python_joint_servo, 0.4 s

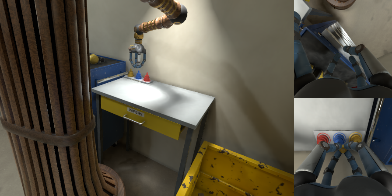R joints 26 78 -104 82 79 -75 28, 735 -83 982, 0 -1 -100, 87 50 -1, 19, tips 0 -18 179, 18 0 179, 0 20 179, -20 0 179. L joints 86 78 -115 141 63 -85 51, 398 339 1033, 0 0 -100, -99 14 0, 20, tips 0 14 179, 140 0 161, 0 -26 179, -45 0 179. Torso joints 511. Base. Camera -623 -560 1342, 88 24 -41, 30 -95 8
right.servo_j([0.461, 1.353, -1.811, 1.424, 1.380, -1.310, 0.491])
right.gripper.move(0.019)
right.move_thumb(0.000, -0.018, 0.179)
right.move_index(0.018, 0.000, 0.179)
right.move_middle(0.000, 0.020, 0.179)
right.move_ring(-0.020, 0.000, 0.179)
left.servo_j([1.494, 1.353, -2.005, 2.455, 1.092, -1.475, 0.893])
left.gripper.move(0.020)
left.move_thumb(0.000, 0.014, 0.179)
left.move_index(0.140, 0.000, 0.161)
left.move_middle(0.000, -0.026, 0.179)
left.move_ring(-0.045, 0.000, 0.179)
torso.move(0.511)
base.move(0.000, 0.000, 0.000)

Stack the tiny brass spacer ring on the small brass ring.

right.servo_j([0.332, 1.337, -1.786, 1.304, 1.389, -1.304, 0.498])
right.gripper.move(0.004)
right.move_thumb(0.000, -0.009, 0.174)
right.move_index(0.004, -0.001, 0.171)
right.move_middle(0.000, 0.006, 0.172)
right.move_ring(-0.006, 0.000, 0.171)
left.servo_j([1.493, 1.354, -2.001, 2.458, 1.095, -1.477, 0.895])
left.move_middle(0.000, -0.025, 0.179)
left.move_ring(-0.045, 0.000, 0.180)
torso.move(0.510)
